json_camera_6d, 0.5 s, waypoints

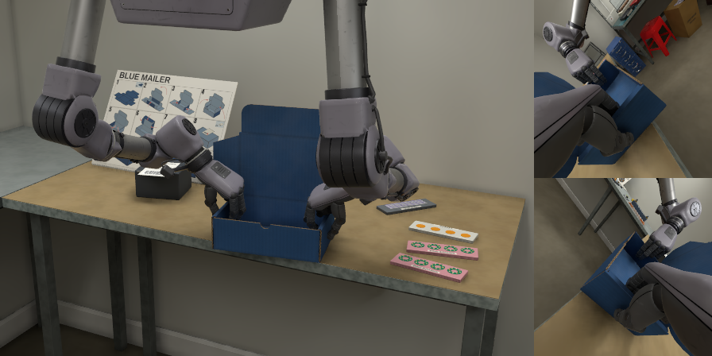R 125 121 1456, 2 85 52, -96 -12 24, 6, tips 15 36 123, 21 57 124, 5 57 123, -12 43 54, -28 40 51. L -89 97 1521, 9 88 47, -91 -12 40, 4, tips 16 -32 124, 21 -53 124, 5 -50 124, -12 -43 55, -28 -40 51. Base. Camera 1415, 1 -95 -32
{"right": {"position": [0.125, 0.121, 1.456], "rotation": [-0.269, 0.505, -0.820, -0.963, -0.121, 0.242], "gripper": 0.006, "thumb": [0.015, 0.036, 0.123], "index": [0.021, 0.057, 0.124], "middle": [0.005, 0.057, 0.123], "ring": [-0.012, 0.043, 0.054], "little": [-0.028, 0.040, 0.051]}, "left": {"position": [-0.089, 0.097, 1.521], "rotation": [-0.407, 0.465, -0.786, -0.909, -0.121, 0.399], "gripper": 0.004, "thumb": [0.016, -0.032, 0.124], "index": [0.021, -0.053, 0.124], "middle": [0.005, -0.050, 0.124], "ring": [-0.012, -0.043, 0.055], "little": [-0.028, -0.040, 0.051]}, "base": [0.000, 0.000, 0.000]}

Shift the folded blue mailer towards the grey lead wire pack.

{"right": {"position": [0.136, 0.110, 1.479], "rotation": [-0.330, 0.489, -0.808, -0.943, -0.142, 0.300], "gripper": 0.000, "thumb": [0.016, 0.047, 0.120], "index": [0.021, 0.053, 0.123], "middle": [0.005, 0.055, 0.122], "ring": [-0.012, 0.043, 0.056], "little": [-0.027, 0.040, 0.051]}, "left": {"position": [-0.072, 0.082, 1.554], "rotation": [-0.458, 0.453, -0.765, -0.883, -0.136, 0.448], "gripper": 0.000, "thumb": [0.017, -0.047, 0.119], "index": [0.021, -0.049, 0.122], "middle": [0.005, -0.044, 0.121], "ring": [-0.012, -0.042, 0.056], "little": [-0.028, -0.040, 0.051]}, "base": [0.000, 0.000, 0.000]}
